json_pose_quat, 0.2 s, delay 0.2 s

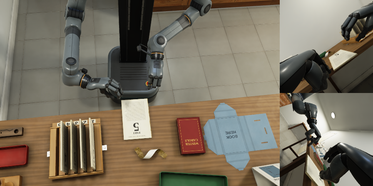R 544 -113 937, 45 61 -65, -7 75 66, 36, tips 17 21 123, 26 73 124, 6 73 125, -15 73 121. L 488 55 902, 50 -10 -86, -86 0 -51, 0, tips 23 -43 81, 23 -46 124, 6 -44 75, -13 -40 67. Base. Camera 1006 -71 1975, -41 6 -91, 3 100 5
{"right": {"position": [0.544, -0.113, 0.937], "rotation": [0.230, 0.049, 0.907, 0.349], "gripper": 0.036, "thumb": [0.017, 0.021, 0.123], "index": [0.026, 0.073, 0.124], "middle": [0.006, 0.073, 0.125], "ring": [-0.015, 0.073, 0.121]}, "left": {"position": [0.488, 0.055, 0.902], "rotation": [0.150, -0.671, 0.692, -0.220], "gripper": 0.000, "thumb": [0.023, -0.043, 0.081], "index": [0.023, -0.046, 0.124], "middle": [0.006, -0.044, 0.075], "ring": [-0.013, -0.040, 0.067]}, "base": [0.000, 0.000, 0.000]}

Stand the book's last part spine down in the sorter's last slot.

{"right": {"position": [0.543, -0.114, 0.927], "rotation": [0.224, 0.057, 0.897, 0.376]}, "left": {"thumb": [0.023, -0.044, 0.080], "index": [0.023, -0.047, 0.124]}}
